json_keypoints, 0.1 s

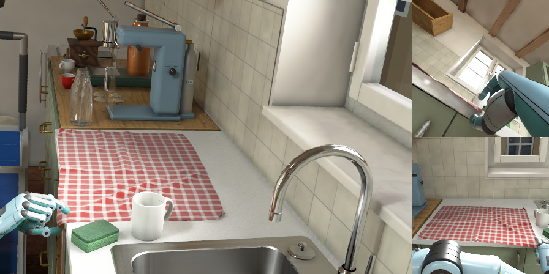R 965 361 3, 0 95 -31, 0 31 95, 24, tips 18 26 148, 18 84 150, 8 52 89, -12 48 78, -25 47 71. Camera 2249 284 711, -89 30 -34, 28 95 11
{"arm": {"points": [965.0, 246.7, 40.8, 965.0, 353.9, -17.4, 965.2, 367.5, 24.1], "thumb": [18.2, 26.2, 147.9], "index": [17.9, 83.6, 149.6], "middle": [7.6, 51.8, 88.5], "ring": [-11.5, 47.8, 78.3], "little": [-25.4, 46.8, 71.1]}}

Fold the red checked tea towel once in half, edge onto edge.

{"arm": {"points": [965.0, 246.6, 40.7, 965.1, 355.0, -14.0, 965.2, 366.3, 20.5], "thumb": [18.2, 31.2, 147.9], "index": [17.9, 76.6, 149.6], "middle": [7.8, 52.0, 88.5], "ring": [-11.6, 47.9, 78.1], "little": [-25.2, 46.9, 71.1]}}
